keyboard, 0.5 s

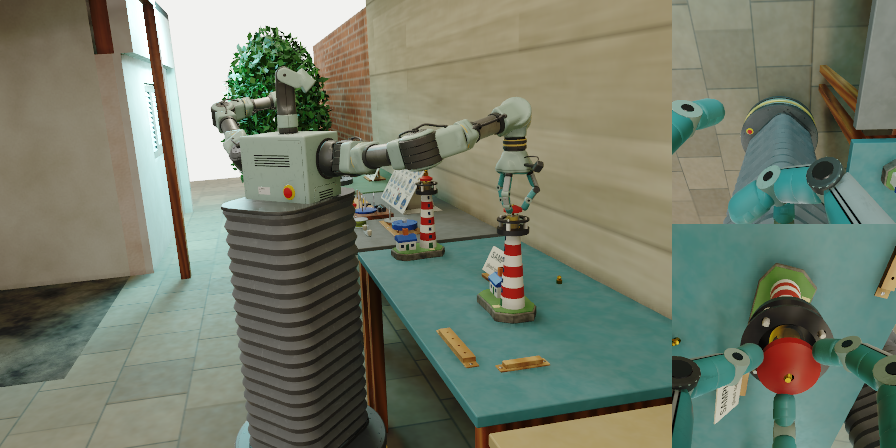R 454 330 1446, 0 100 1, -99 0 14, 42, tips 0 -26 146, 28 16 146, -25 15 147. L -218 256 2383, 0 100 0, 79 1 61, 77, tips 0 -26 107, 49 -28 147, -49 -28 146. Base. Camera 643, -2 23 97, 100 7 0

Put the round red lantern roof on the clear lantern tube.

R> f7 x12 thumb 0 -4 1 index 4 3 2 middle -6 3 2 L> x1 thumb 0 0 -2
